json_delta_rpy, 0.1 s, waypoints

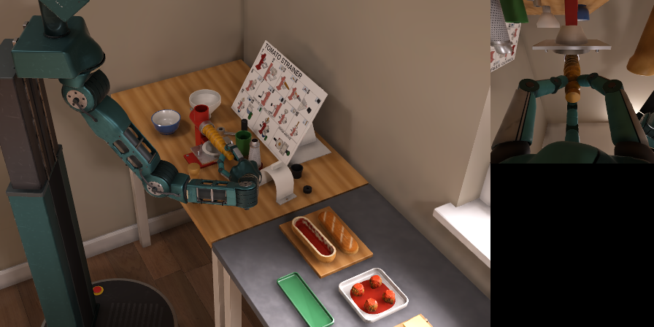R 463 115 1029, -51 86 1, -74 -44 50, 19, tips 0 -17 150, 15 9 151, -16 9 151. Base. Camera 563 -1535 2335, -2 77 -63, 100 3 0

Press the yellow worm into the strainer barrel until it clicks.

{"arm": {"position": {"x": -10.5, "y": 19.7, "z": 0.0}, "rotation": {"roll": -0.7, "pitch": -0.2, "yaw": -0.3}, "grip": 0.22, "thumb": {"thumb_x": 0.0, "thumb_y": 33.0, "thumb_z": -22.1}, "index": {"index_x": -42.0, "index_y": -23.0, "index_z": -41.0}, "middle": {"middle_x": 40.8, "middle_y": -23.3, "middle_z": -39.2}}, "base": {"forward": 0.1, "left": 0.0, "turn_left": 0.0}}
